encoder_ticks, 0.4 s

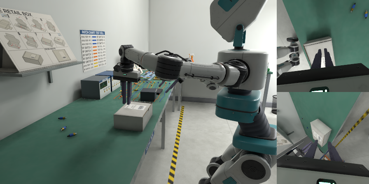R joints 47 27 -40 115 -107 70 -62, 461 47 157, 23 81 -54, -73 -23 -64, 45. L joints 107 59 -98 86 -81 91 -48, 516 361 144, 9 -6 -99, 97 25 7, 13. Torso joints 288. Base. Camera -84 1130 461, 54 -80 -26, -83 -56 -1
2580,2358,1595,3358,826,2839,1346,45,3263,2717,936,3030,1127,3086,1500,13,288,0,0,2048

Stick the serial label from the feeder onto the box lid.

2579,2358,1595,3358,827,2838,1345,45,3210,2586,924,2898,1174,3033,1529,13,288,0,0,2048
